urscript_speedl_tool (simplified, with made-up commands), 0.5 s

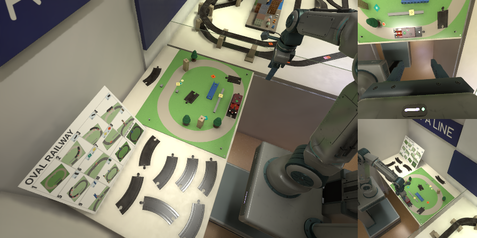R 413 562 580, 0 100 -1, 38 1 93, 70. Base. Camera 1617, 2 86 51, 100 -2 0

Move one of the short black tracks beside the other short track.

speedl(in_tool([0.148, 0.172, 0.145, 0.00, 0.00, -0.09]), a=5)
rq_move(93)
set_base([0.000, 0.000, 0.000])
